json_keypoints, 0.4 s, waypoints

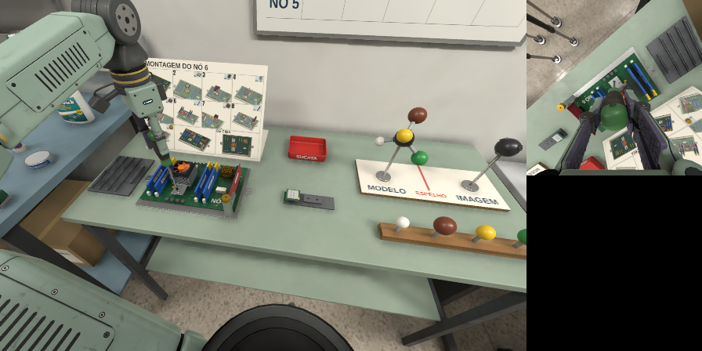R 622 319 198, 0 0 -100, 63 78 0, 32. Base. Head 9 46. Camera 236 12 528, 69 10 -72, 15 -99 0
{"arm": {"points": [622.1, 319.3, 317.9, 605.4, 299.2, 197.9, 637.8, 339.7, 197.9]}, "base": [0.0, 0.0, 0.000], "head": [0.151, 0.800]}

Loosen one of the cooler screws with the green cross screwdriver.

{"arm": {"points": [620.7, 317.8, 325.0, 599.1, 317.7, 205.0, 642.2, 318.5, 205.0]}, "base": [0.0, 0.2, 0.000]}
